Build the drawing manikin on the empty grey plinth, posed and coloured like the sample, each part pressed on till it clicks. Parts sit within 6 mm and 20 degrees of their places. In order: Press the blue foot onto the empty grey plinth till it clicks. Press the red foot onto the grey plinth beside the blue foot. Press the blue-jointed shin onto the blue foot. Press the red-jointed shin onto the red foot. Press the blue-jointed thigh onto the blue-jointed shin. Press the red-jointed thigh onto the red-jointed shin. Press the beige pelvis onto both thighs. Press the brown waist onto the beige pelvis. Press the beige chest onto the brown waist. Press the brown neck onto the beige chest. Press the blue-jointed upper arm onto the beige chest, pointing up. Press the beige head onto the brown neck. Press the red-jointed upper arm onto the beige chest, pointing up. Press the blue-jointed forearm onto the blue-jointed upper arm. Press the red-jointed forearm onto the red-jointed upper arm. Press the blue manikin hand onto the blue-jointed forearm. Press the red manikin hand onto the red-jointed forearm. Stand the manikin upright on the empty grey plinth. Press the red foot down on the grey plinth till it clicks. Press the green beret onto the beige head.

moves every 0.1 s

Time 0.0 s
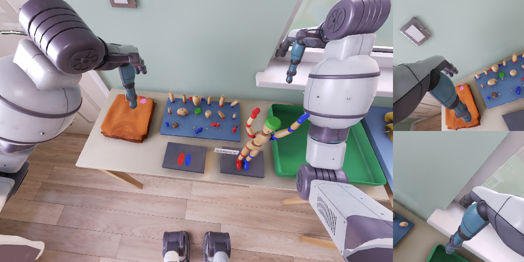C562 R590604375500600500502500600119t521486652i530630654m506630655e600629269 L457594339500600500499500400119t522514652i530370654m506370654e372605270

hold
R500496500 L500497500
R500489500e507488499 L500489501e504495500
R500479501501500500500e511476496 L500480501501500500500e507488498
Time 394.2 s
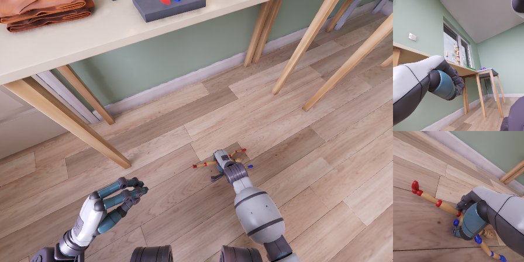C562 R538730316500600500485500599044t521525653i534589654m509591654e580642188 L464616263575537554497585447000t521448653i534436654m509434654e425596114

Rt501485500i500512501m500514500
Rt501492500m500506500
Rt500498500
hold
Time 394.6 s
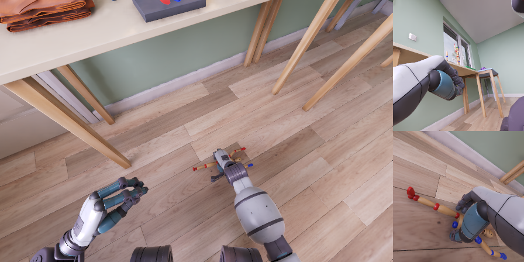C562 R538730316500600500485500599068t522514653i534601655m509602654e580642188 L464616263575537554497585447000t521448653i534436654m509434654e425596114

hold
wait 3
R504500501500499500500
R509500502500497500500
R512500503500496500500
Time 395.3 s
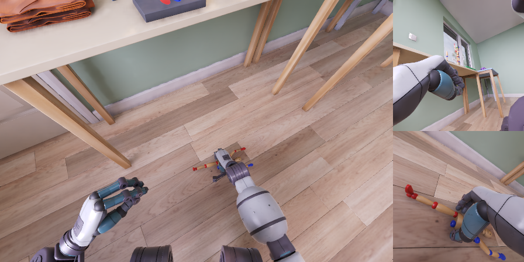C562 R541730316500600500483500599067t521514653i534601655m509602654e583641188 L464616263575537554497585447000t521448653i534436654m509434654e425596114

R512500503500495500500
R511500503500495500500
R511500503500496500500
R511500503500496500500
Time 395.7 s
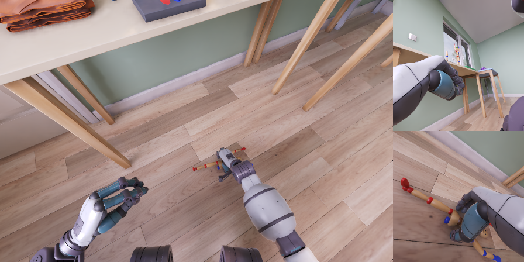C562 R545730318501600500477500597067t521514653i534601655m509602654e591640191 L464616263575537554497585447000t521448653i534436654m509434654e425596114

R511500503500496501500
hold
hold
R500500500500500500500
hold
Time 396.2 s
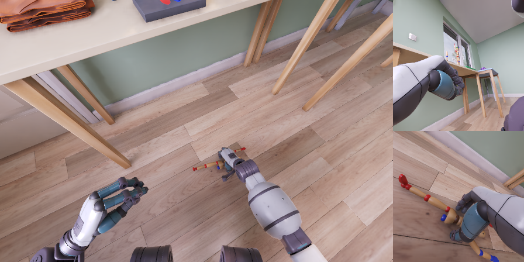C562 R547730318500600500474500597067t521514653i534601655m509602654e596638194 L464616263575537554497585447000t521448653i534436654m509434654e425596114

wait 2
Rt500505500i500497499m500497500
Rt500506500i500495499m500495500
Ri500495500
Rt500504500i500495500m500496500
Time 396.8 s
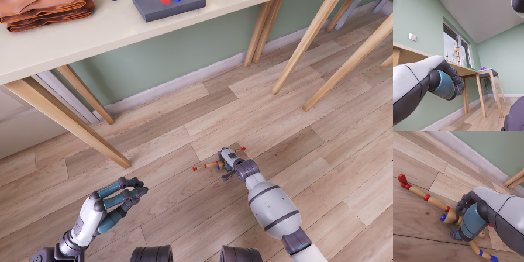C562 R548730318500600500474500597057t521519653i534596654m509598654e596638193 L464616263575537554497585447000t521448653i534436654m509434654e425596114

Rt500503500i500495500m500496500
Rt500503500i500495500m500496500
Rt500503500i500496500m500496500
Rt500504500i500496500m500496500
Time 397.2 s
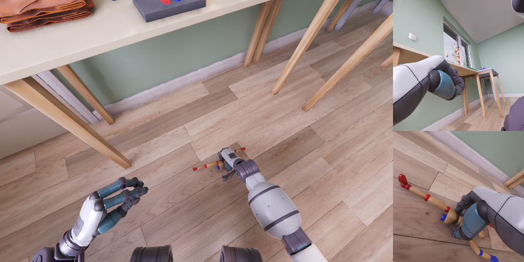C562 R548730318500600500474500597048t522523653i534590654m509593654e596638193 L464616263575537554496585447000t521448653i534436654m509434654e425596114

Rt500504500i500495500m500496500
Rt500504500m500496500
Rt500504500i500496500m500496500
Rt500504500i500496500m500496500
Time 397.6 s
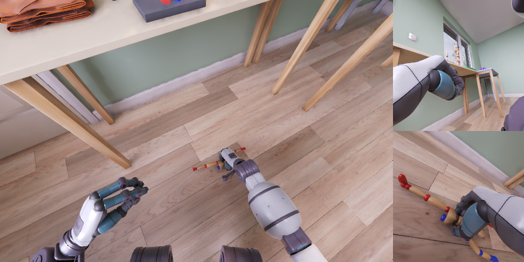C562 R548730318500600500474500597038t522528653i534585654m509588654e596638193 L464616263575537554497585447000t521448653i534436654m509434654e425596114

Rt500504500i500496500m500496500
Rt500504500i500495500m500496500
Rt500504500i500495500m500496500
Rt499504500i499500500m500496500
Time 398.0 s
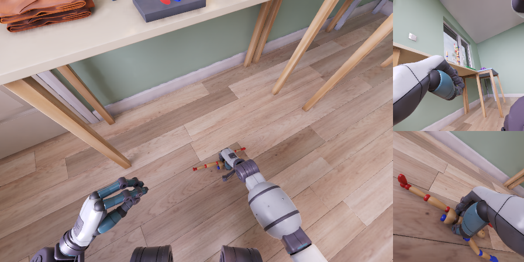C562 R548730318500600500474500597030t522532653i534581655m509584654e596638194 L464616263575537554496585447000t521448653i534436654m509434654e425596114

Rt499499500i500501500m500496500
Rt500503499i500498499m500500499
Rt500507498i500495499m500499499
Rt501509498m500498499
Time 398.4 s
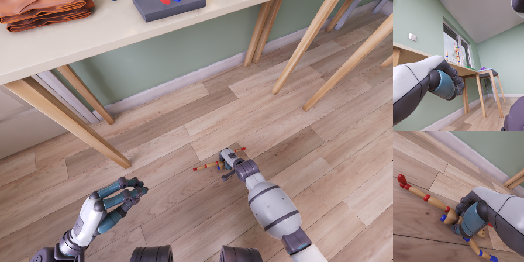C562 R548730318500600500474500597028t522533653i534580654m509583654e596638193 L464616263575537554497585447000t521448653i534436654m509434654e425596114

Rm500497499
Rm500496499
Ri499496499
hold
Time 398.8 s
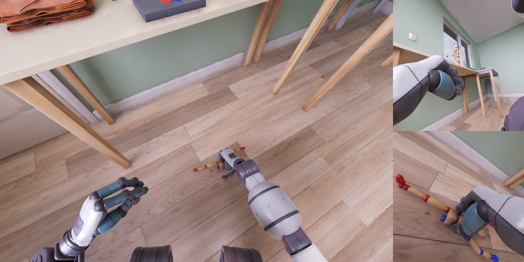C562 R548730318500600500474500597027t522534653i533579654m509582654e596638193 L464616263575537554497585447000t521448653i534436654m509434654e425596114

Rt501508499
Ri500496499
Rm499495498
Rt501509498
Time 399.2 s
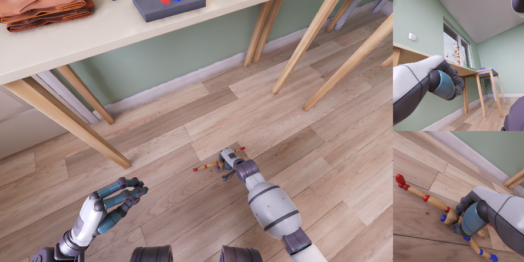C562 R548730318500600500474500597026t522534653i533578654m509582654e596638193 L464616263575537554497585447000t521448653i534436654m509434654e425596114

hold
hold
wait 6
R500498500
R499496500
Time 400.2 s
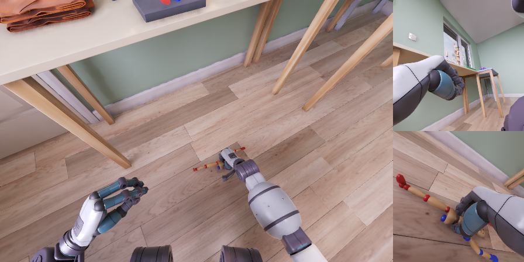C562 R547729318500600500474500597026t522534653i533578654m509582654e596638193 L464616263575537554496585447000t521448653i534436654m509434654e425596114

R500494500
R500493500
R500492500
R499491500
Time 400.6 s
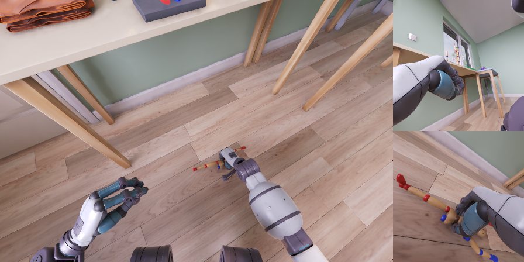C562 R547727318500600500474500597026t522534653i533579654m509582654e596638193 L464616263575537554497585447000t521448653i534436654m509434654e425596114

R500492500
R500494500
R500497500
hold
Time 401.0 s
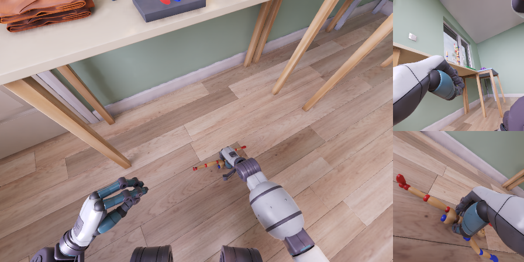C562 R547725318500600500474500597026t522534653i533579654m509582654e597638192 L464616263575537554497585447000t521448653i534436654m509434654e425596114

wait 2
R500496500
R500491500
R500483500
R500477500
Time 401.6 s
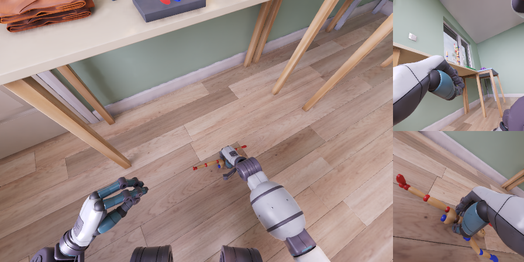C562 R547721318500600500474500597026t522534653i533578654m509582654e598637192 L464616263575537554497585447000t521448653i534436654m509434654e425596114

R500469500
R501463500
R501459500
R501458500
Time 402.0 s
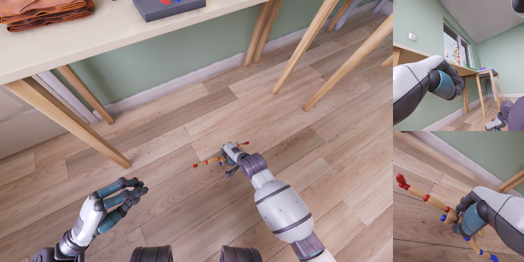C562 R547709318500600501474499597026t522534653i533578654m509582654e601636190 L464616263575537554497585447000t521448653i534436654m509434654e425596114

R500459500
R500459501
R500459501
R500460501
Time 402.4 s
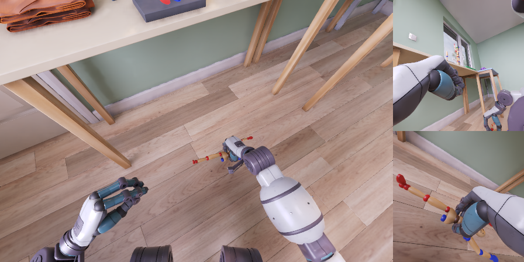C562 R547690318500600501474499596026t522534653i533578654m509582654e605634190 L464616263575537554497585447000t521448653i534436654m509434654e425596114

R500465500
R500472500e509497507
R500481500e507497506
R500487500
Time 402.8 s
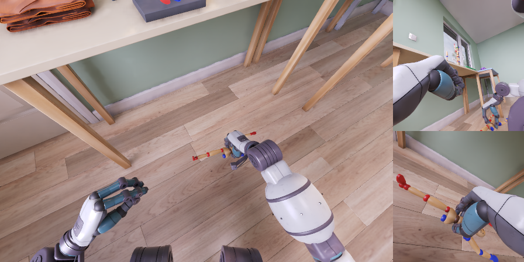C562 R547679318500600501474499596026t522534653i533579654m509582654e608633192 L464616263575537554497585447000t521448653i534436654m509434654e425596114

hold
hold
hold
hold
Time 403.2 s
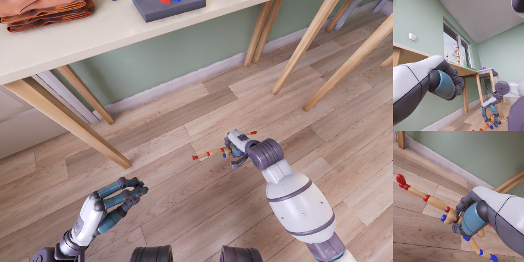C562 R547677318500600500474500596026t522534653i533579654m509582654e608633192 L464616263575537554497585447000t521448653i534436654m509434654e425596114

R501498503502500500500
R502496507505500499500
R505493514509500498500
R507490519512500497500
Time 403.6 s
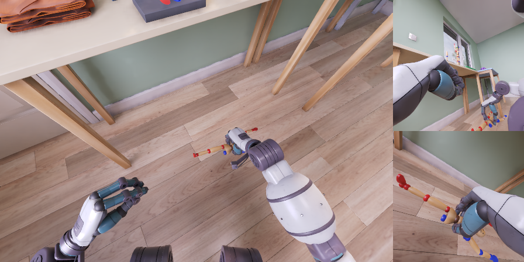C562 R549675322502600509474492596026t522534653i533579654m509582654e608633192 L464616263575537554497585447000t521448653i534436654m509434654e425596114

R509487522514500496500
R509485523516500496500
R509482523517499496500
R508481522517498495500
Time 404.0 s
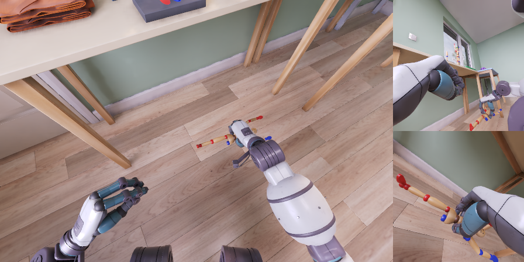C562 R552670331507596527472475593026t522534653i533579654m509582654e606634190 L464616263575537554497585447000t521448653i534436654m509434654e425596114

R507480520517498494500
R506480519517498494500
R505479517517497494500
R505479515517496494500
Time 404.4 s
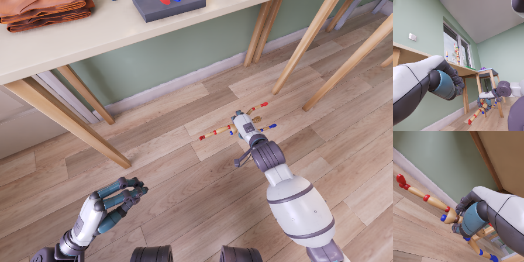C562 R555660341514585552465455582026t522534653i533578654m509582654e604634188 L464616263575537554497585447000t521448653i534436654m509434654e425596114

R503478512516496494500
R502478511516496493500
R500478509516495493500
R500478508515495492500
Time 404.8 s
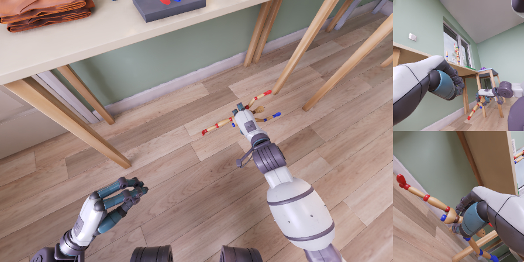C562 R556651346517572568457444570026t522534653i533578654m509582654e602635186 L464616263575537554497585447000t521448653i534436654m509434654e425596114

R499478506515495492500
R497479504515494492500
R495480502514493492500
R494480501514493492500
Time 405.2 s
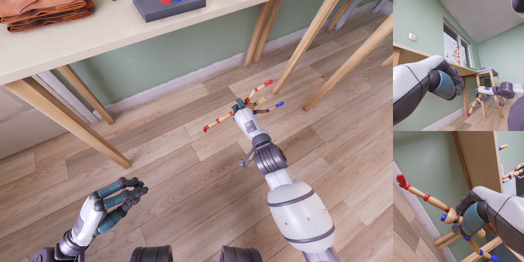C562 R555641348518552583443437552026t522534653i533578654m509582654e601635184 L464616263575537554496585447000t521448653i534436654m509434654e425596114

R492481499514493491500
R491483497513492491500
R490484496512492491500
R489486495512492491500
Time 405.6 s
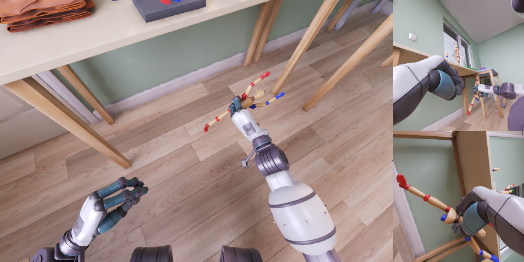C562 R551633347514534593430437534025t522534653i533578654m509582654e601634182 L464616263575537554496585447000t521448653i534436654m509434654e425596114

R487488493512491490500
R487490491511491490500
R486491490511490490500t499508498m500497500
R485493489510490490500
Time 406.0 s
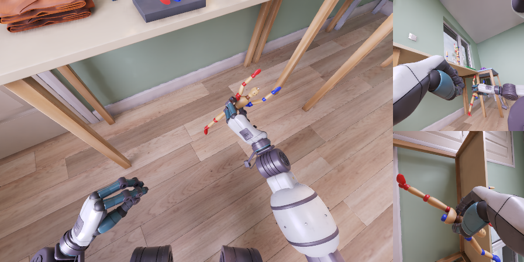C562 R544628344505518598418444514025t522535653i533578654m509582654e603633181 L464616263575537554497585447000t521448653i534436654m509434654e425596114

R485496488510490489500
R485498487509490489500
R485500486508489489500
R485502485508489489500
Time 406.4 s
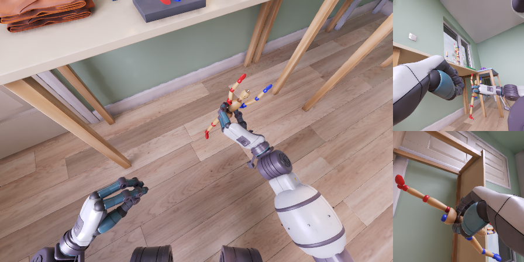C562 R538627338492506600410458495024t522535653i533578654m509582654e609631182 L464616263575537554497585447000t521448653i534436654m509434654e425596114

R485505484507489488500
R485507483507489488500
R485509482506488488500
R486512481505488488500i500496499m500495498
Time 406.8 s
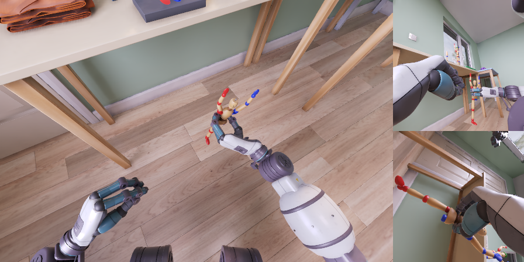C562 R531630331478498597406475478024t522536653i533578654m509581654e618626184 L464616263575537554497585447000t521448653i534436654m509434654e425596114

R487514481504488488500
R488515480504488488500
R490516480503489489500t500503500i500498500m500499500
R492515482502490490500
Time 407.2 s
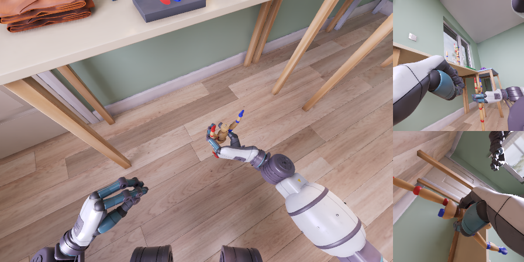C562 R525637323463498593408491463013t522542652i533573653m509577653e628620188 L464616263575537554496585447000t521448653i534436654m509434654e425596114

R494512487501492492500t500503500i500498500m500499500
R497508492501494495500t500503499i500498500m500498500
R499504496500497497500m500497500
Ri500498500
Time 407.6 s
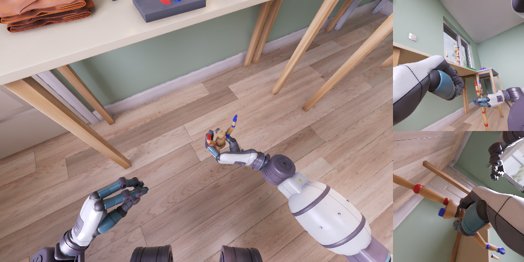C562 R524640319457500590410498457010t523543651i533571653m509576653e633617191 L464616263575537554496585447000t521448653i534436654m509434654e425596114

Rt499502500
Rt499503500
Rm499498500
Rt499504499i500499500m499497499
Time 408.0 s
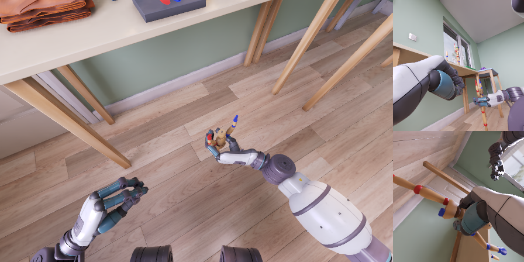C562 R524640320456500590410498456009t523543652i533570653m509576653e633616191 L464616263575537554497585447000t521448653i534436654m509434654e425596114

hold
Rt499504499
hold
hold
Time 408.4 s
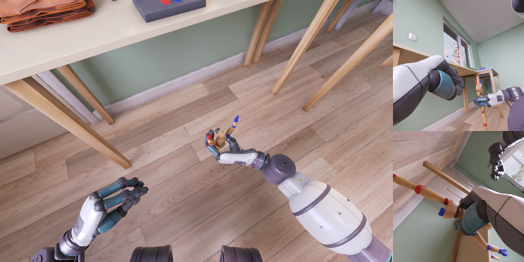C562 R524640320456500590410498456008t523544652i533569653m508575653e633616191 L464616263575537554497585447000t521448653i534436654m509434654e425596114

hold
hold
hold
hold
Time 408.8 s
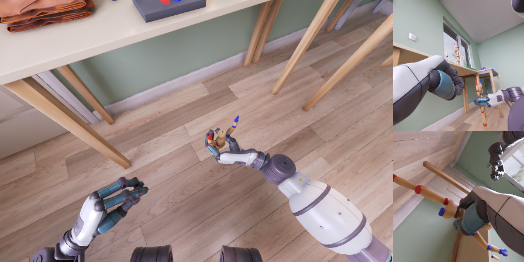C562 R524640320456500590410498456008t523544652i533569653m508575653e633616191 L464616263575537554497585447000t521448653i534436654m509434654e425596114

hold
hold
hold
hold
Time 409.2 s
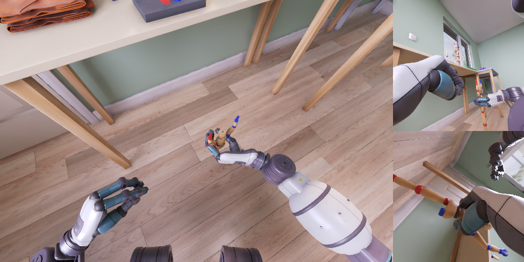C562 R524640320456500590410498456008t523544652i533569653m508575653e633616191 L464616263575537554496585447000t521448653i534436654m509434654e425596114

hold
hold
hold
hold
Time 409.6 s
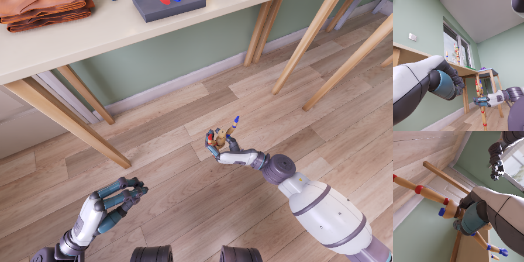C562 R524640320456500590410498456008t523544652i533569653m508575653e633616191 L464616263575537554496585447000t521448653i534436654m509434654e425596114

R500499500
R500497500e498500498 L500497500e511502500
R500492500e498495499 L500492500e522502500
R499487499e500489500 L500487500e525499500
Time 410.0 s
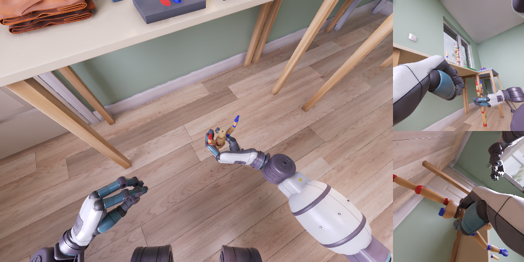C562 R524639320456500590410498456008t523544652i533569653m508575653e633618191 L464616263575537554497585447000t521448653i534436654m509434654e429598114

R500481500t498503499i499499500e502483502 L500482499e522495500
R500477500e503479502 L500478500e520492500
R500472500e504476503 L500473500e517489500
R500471500500500500500e504475503 L500472500e514488500
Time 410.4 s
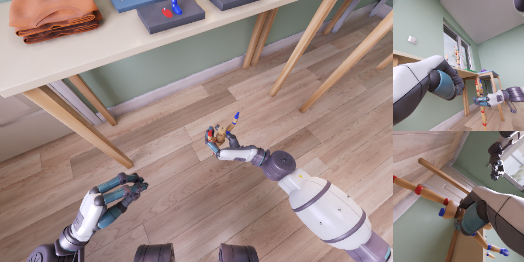C562 R524638322456500590410498456007t522544652i532568653m508575653e634617194 L465615266575537554497585447000t521448653i534436654m509434654e437602116

R500475500e502476502 L500475500501500500500e510487500
R500476500e501476501 L500476500e509486501
R500476500e500477500 L500477500e508485501
R500477500e499477500 L500478500e506485501
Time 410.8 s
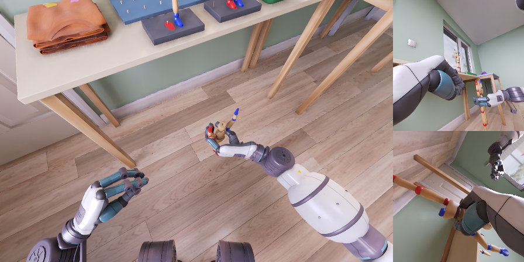C562 R524638326456500590410498456007t522544651i532568653m508575653e634619198 L464615269575537555496585448000t521448653i534436654m509434654e441608120

R500478500e499477500 L500478500e506485501
R500479500e498477500 L500479500e506484501
R500478500500500500500e499476500 L500478500e505484501
R500477500e499476500 L500477500e505483501
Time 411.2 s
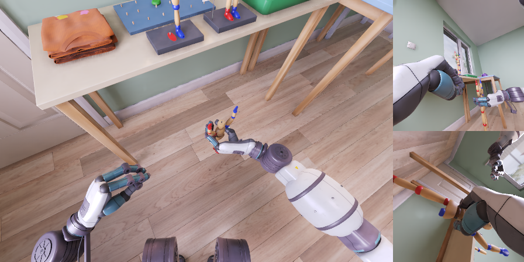C562 R524639330456499590410498456007t522544651i532568653m508575653e634620201 L465617273575537555497585448000t521448653i534436654m509434654e444613124

R500477500e499476500 L500477500e504483501
R500477500e499476500 L500477500e504483501
R500479500e499477500 L500479500e504483501
R500478501e499477500 L500479500e504483501
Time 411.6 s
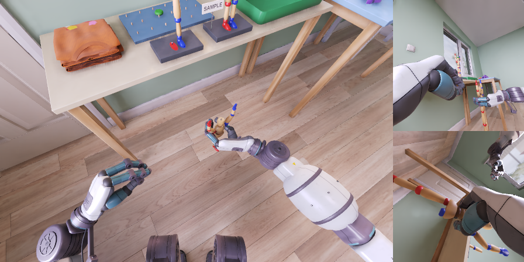C562 R524641333456499590410498456007t522544651i532568653m508575653e633622204 L465619277575537555496585448000t521448653i534436654m509434654e445617128

R500478500e500477501 L500478500e504483501
R500479500e500477500 L500479500e504483501
R500480500e499478500 L500480500e503483501
R500479500e499478500 L500479500e503483501
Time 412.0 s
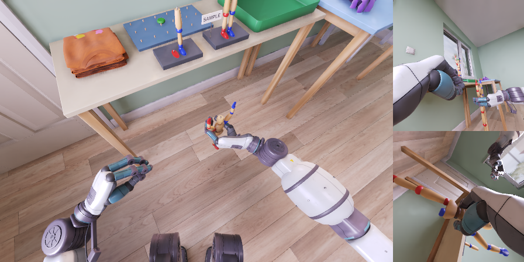C562 R524643337457499590410498457007t522544651i532568653m508575653e632623207 L465620280575537555497585448000t521448653i534436654m509434654e447620131

R500479500e500478500 L500479500e503483501
R500480500e500478501 L500480500e504483501
R499480500e500478501 L500480500e504483501
R500479499e500478501 L500479500e504483501
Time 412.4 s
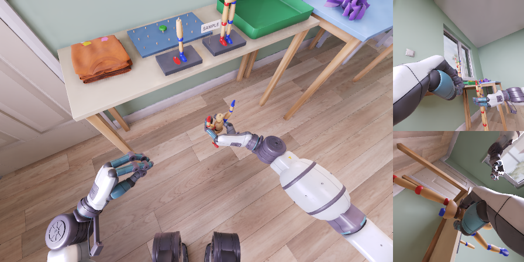C562 R524644339456499590410498456007t522544651i532568653m508575653e632624210 L465621283575537555497585448000t521448653i534436654m509434654e449623134

R500480499e500478500 L500480500e504483501
R500483500e499479500 L500483500499500500500e505483501
R500488500e498483500 L500487499e506485501
R500493499499500500500e499489500 L500492499e505491501
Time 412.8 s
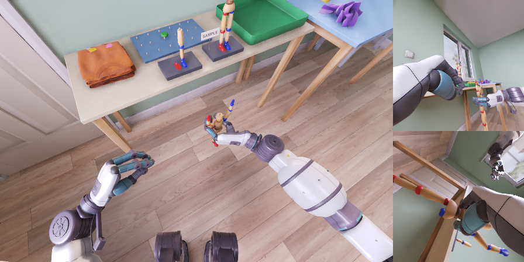C562 R524647342456499590410498456007t522544651i532568653m508575653e632624212 L465624285575537554497585447000t521448653i534436654m509434654e451625137

Le503497501
hold
hold
hold
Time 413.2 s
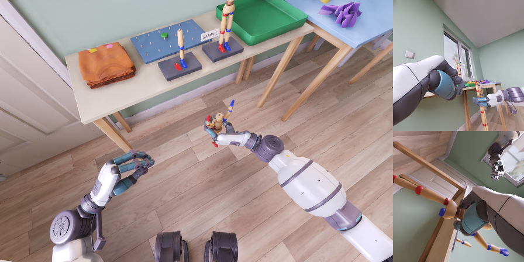C562 R524647341457500590410498457007t522544651i532568653m508575653e632624212 L465624285575537554497585447000t521448653i534436654m509434654e452624137

hold
hold
hold
hold
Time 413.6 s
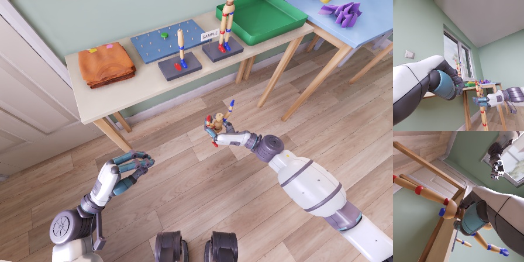C562 R524647342457500590410498457007t522544651i532568653m508575653e632624212 L465624285575537554497585447000t521448653i534436654m509434654e451624137

hold
hold
hold
hold
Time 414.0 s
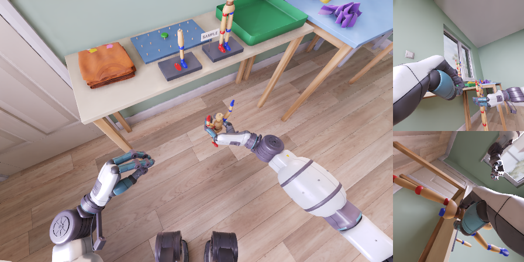C562 R524647342457500590410498457007t522544651i532568653m508575653e632624212 L465624285575537554497585447000t521448653i534436654m509434654e451624137

hold
hold
hold
hold
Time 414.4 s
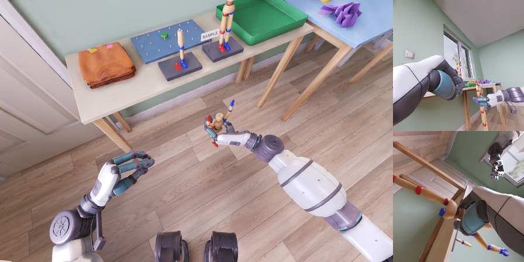C562 R524647342457500590410498457007t522544651i532568653m508575653e632624212 L465624285575537554497585447000t521448653i534436654m509434654e451624137

R500498500 L500499500
R500495500e501495501 L500496500e488494497
R500490501e501490502 L500491500e477488494
R500485501e501485502 L500486500e472482494
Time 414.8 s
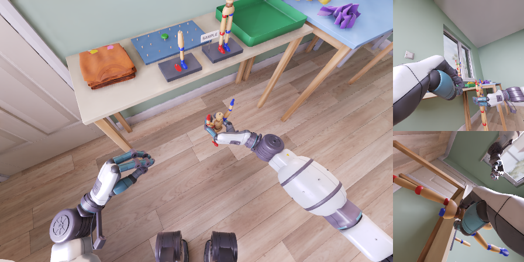C562 R524646342457500590410498457007t522544651i532568653m508575653e632624213 L465623286575537554496585447000t521448653i534436654m509434654e447624137

R500481500e501481501 L500481500e474479495
R500477500e502478501 L500477500e474476495
R500473500e504476503 L500473500501500500500e473475495
R500473501e504476503 L500474500e476476497
